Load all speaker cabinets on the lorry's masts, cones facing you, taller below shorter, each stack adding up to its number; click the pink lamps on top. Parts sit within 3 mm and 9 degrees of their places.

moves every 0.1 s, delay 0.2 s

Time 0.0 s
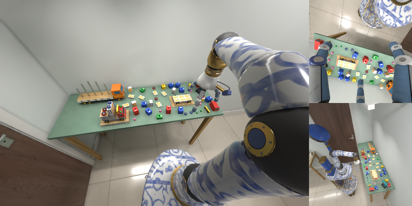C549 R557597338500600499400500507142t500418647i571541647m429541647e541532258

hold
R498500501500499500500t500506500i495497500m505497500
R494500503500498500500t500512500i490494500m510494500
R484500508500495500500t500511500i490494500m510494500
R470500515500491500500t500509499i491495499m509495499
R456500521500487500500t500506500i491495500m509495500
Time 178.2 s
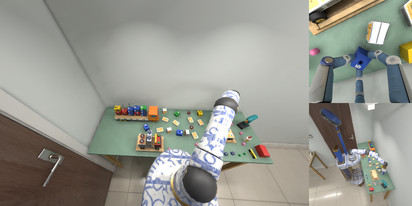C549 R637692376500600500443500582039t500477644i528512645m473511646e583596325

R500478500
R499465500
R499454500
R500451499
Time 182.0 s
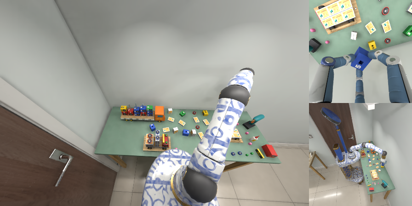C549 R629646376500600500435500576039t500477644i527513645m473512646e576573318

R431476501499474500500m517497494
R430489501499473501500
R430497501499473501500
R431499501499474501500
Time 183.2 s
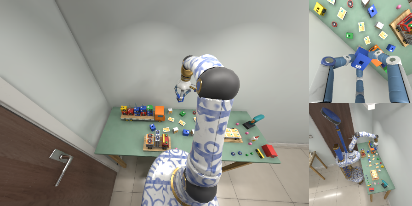C549 R543632378500600500404500472039t500477644i528513645m473513646e540545301

R432500501500474500500
R432500501500474501500
R432500501500474501500
R432500501500474501500
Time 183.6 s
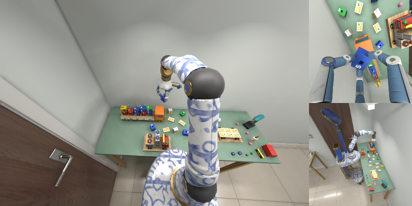C549 R514632379501600500422501438039t500477644i528513645m473513646e532546302

R431500501500475501500
R432500501500475501500i483497494e470519514
R432500501501474500500
R433500500501474500500
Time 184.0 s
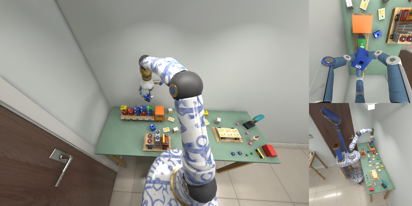C549 R485632379500600499451500413039t500477644i528513645m473512646e522552308

R439500500500477501500
R449500501500481501500
R465501501500487501500
R481503500500493501500
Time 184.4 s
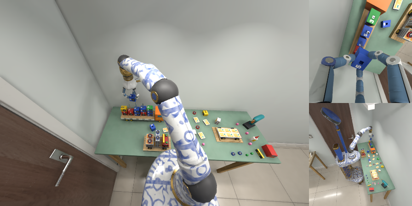C549 R458632380500600499485499401039t500478644i528513645m473513646e508563314

R493511500
R499520500501499500500
R501520500
R501514500
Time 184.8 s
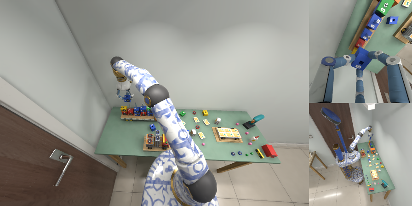C549 R450636380500600499494499400039t500478644i528513645m473513646e501571317

R501507500i482497494
hold
R500500500
Rm518497494
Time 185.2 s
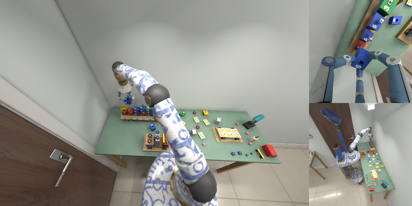C549 R451641380500600500495500400039t500478644i527513645m473513646e502571317

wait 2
R500501500499500500500
R500503501497499500500
R500505502497498500500
R500506501498499500500
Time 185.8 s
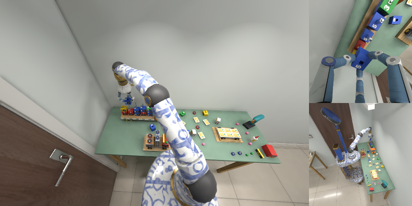C549 R450642380500600499495499400039t500478644i527514645m473513646e502572318

R500505500
R500505500
R500506500
R500506500
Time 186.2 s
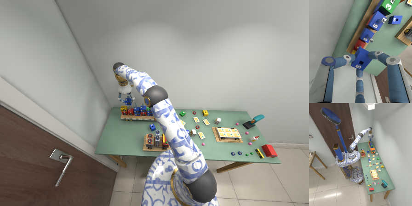C549 R450644380500600496496496400039t500478644i527514645m473513646e501575319

R500505500
R500505500
R501505500
hold
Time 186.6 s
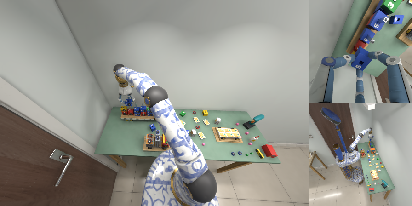C549 R450646380500600496496496400039t500478644i527514645m473513646e501575320

R500500500
hold
hold
R500502500
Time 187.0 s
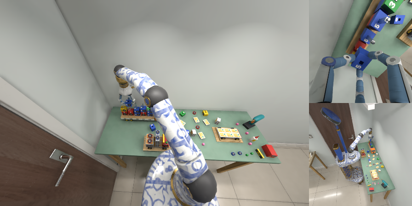C549 R450647381500600496496496400039t500478644i527514645m473513646e501576320

R500506500
R501514499
R501521500t500502499i487496496m513496496
R500524500t500501500i495499499m505499499
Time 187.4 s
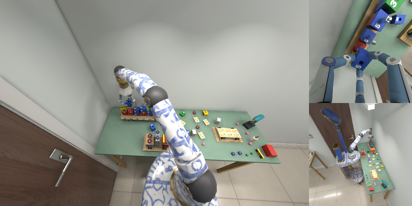C549 R450649380500600496496496400039t500478644i527514645m473513646e501576320

R500524500t500499500i501500500m500501500
R500517500t500499500i501501500m499501500
R500510500i499500500m501500500
R500503500i499500500m501500500
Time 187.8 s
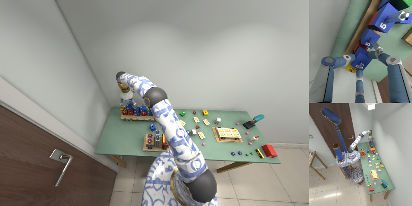C549 R450659380500600496496496400042t500477644i529514646m472513646e501578321

Rt500496500i502502500m498502500
Rt500490501i505505500m495505500
Rt500489502i506506500m495506500
Rt500492502i503503500m498503500
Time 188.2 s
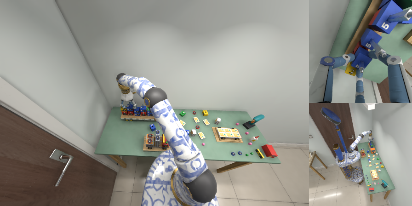C549 R450661380500600496496496400046t500474644i530515646m470514646e501579322

Rt500495501i499500500m500501500
hold
hold
R500496500
R500490500
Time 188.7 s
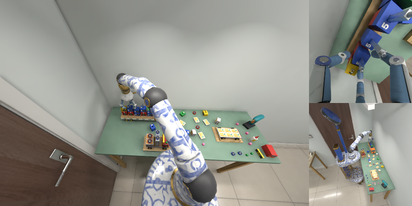C549 R450661380500600496496496400059t500463646i533518646m467518646e501579322

R500477500
R501466499t500499500i501501500m500501500
R507459495500504500500
R514458491500509500500
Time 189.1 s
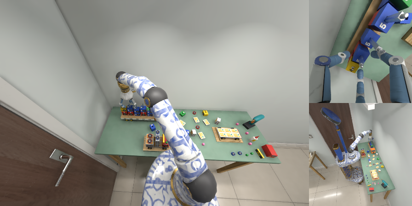C549 R450656380500600497496497400058t500463646i532518646m467518646e501578321

R529468483500518500500
R542484476501527500500
R552500469501533500500e530452464
R555515466500536500500e525461464
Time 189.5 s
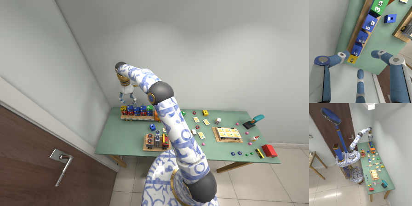C549 R457640377499600497482497402060t500462646i533519646m467519646e507565315

R556532466500537499500
R556545467500536499500
R550553470500532499500
R542554475500527499500
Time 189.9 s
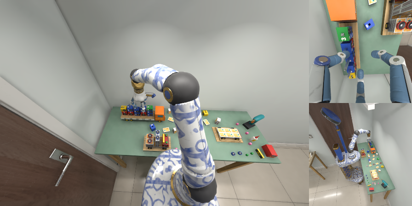C549 R479646363498600500436499423060t500462646i533519646m467519646e518548301

R527550484499518499500
R514542492499509499500
R505528497
R501514498
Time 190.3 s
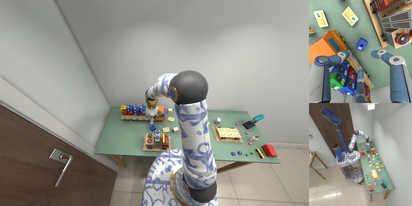C549 R496668352499600500411499454060t500462646i533519646m467519646e520547300

R500505499
hold
hold
hold
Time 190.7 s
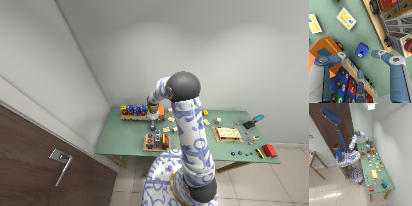C549 R498676351500600500410500456060t500462646i533519646m467519646e519550305

hold
R499502500
R499507500
R499516499
R499525499501500500500
